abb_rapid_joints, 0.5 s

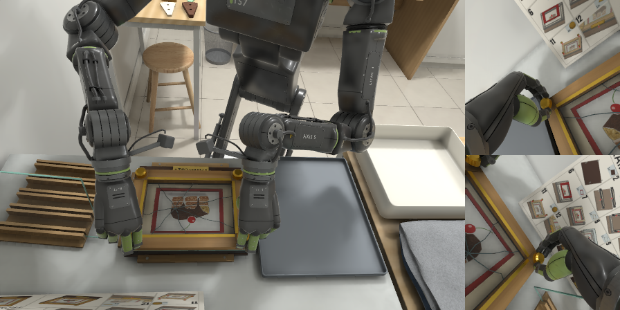R joints 65 20 -76 68 56 -48 2, 620 -49 860, 12 -11 -99, 69 72 1, 17, tips 15 31 124, 23 64 125, 6 62 124, -10 42 56, -22 42 51. L joints 28 17 -34 102 -2 -96 56, 519 160 865, 0 0 -100, -91 -42 0, 17, tips 15 -31 124, 24 -64 126, 7 -63 125, -10 -43 56, -22 -42 51. Torso joints 457. Base. Camera 828 210 1452, -64 -20 -75, -39 92 9
T_ROB_R: MoveAbsJ [64.5,20.2,-76.2,68.5,55.6,-47.9,1.6], vmax, fine, tool0;
T_ROB_R: g_MoveTo 17.1;
T_ROB_R: Set_thumb [15.4,30.9,124.1];
T_ROB_R: Set_index [23.4,64.2,125.3];
T_ROB_R: Set_middle [6.5,61.8,124.4];
T_ROB_R: Set_ring [-9.8,42.0,56.0];
T_ROB_R: Set_little [-22.0,41.6,50.6];
T_ROB_L: MoveAbsJ [28.3,16.7,-34.4,102.4,-1.8,-96.2,56.2], vmax, fine, tool0;
T_ROB_L: g_MoveTo 17.5;
T_ROB_L: Set_thumb [15.1,-30.6,123.8];
T_ROB_L: Set_index [24.0,-63.5,125.6];
T_ROB_L: Set_middle [6.6,-62.6,125.0];
T_ROB_L: Set_ring [-9.9,-42.6,56.3];
T_ROB_L: Set_little [-22.0,-41.5,51.2];
Set_torso [457.0];
Set_base [0.0,0.0,0.0];

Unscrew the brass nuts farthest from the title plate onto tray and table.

T_ROB_R: MoveAbsJ [63.1,17.5,-75.4,70.6,38.5,-57.1,28.8], vmax, fine, tool0;
T_ROB_R: g_MoveTo 22.0;
T_ROB_R: Set_thumb [15.0,27.3,124.3];
T_ROB_R: Set_index [23.7,67.0,125.2];
T_ROB_R: Set_middle [6.5,64.6,124.2];
T_ROB_R: Set_ring [-9.7,41.2,55.9];
T_ROB_R: Set_little [-21.4,40.8,51.1];
T_ROB_L: g_MoveTo 2.3;
T_ROB_L: Set_thumb [16.5,-37.6,123.0];
T_ROB_L: Set_index [23.0,-58.0,124.2];
T_ROB_L: Set_middle [6.6,-61.1,124.5];
T_ROB_L: Set_ring [-10.0,-42.8,56.3];
T_ROB_L: Set_little [-21.6,-41.2,50.8];
Set_base [0.1,0.0,0.0];
